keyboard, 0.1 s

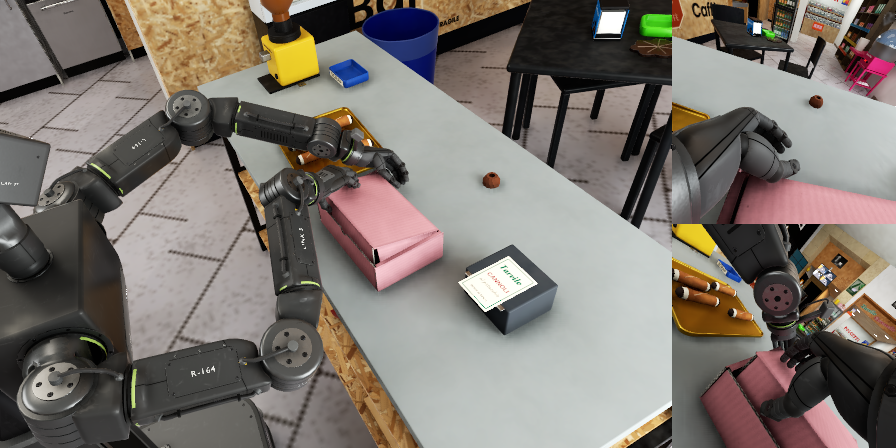R -89 706 797, 20 94 27, 57 -34 75, 56, tips 13 4 104, 18 72 105, 3 73 105, -10 73 102, -23 74 92. L 49 754 878, 53 62 -58, -60 -21 -77, 18, tips 14 -25 104, 17 -55 105, 3 -56 105, -11 -56 102, -23 -58 91. Base. Camera 812, -9 70 71, 99 13 0

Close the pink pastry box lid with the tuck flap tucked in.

R> x15 L> z5
